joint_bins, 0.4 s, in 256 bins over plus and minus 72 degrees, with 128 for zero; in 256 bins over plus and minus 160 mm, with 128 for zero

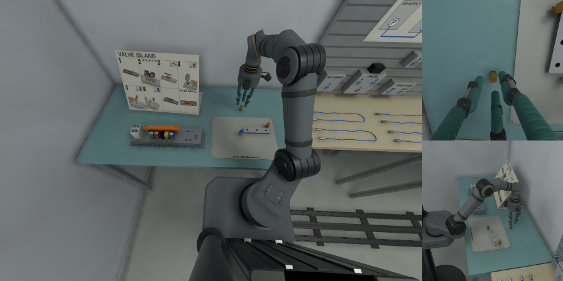R joints 38 -55 35 78 -23 79 -139, 588 21 65, 0 0 -100, -73 -69 0, 34. Torso joints 683. Base. Camera 6 172 646, 49 2 -87, 4 -100 0

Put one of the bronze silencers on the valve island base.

131 125 133 132 132 117 133 69 128 128 128 128
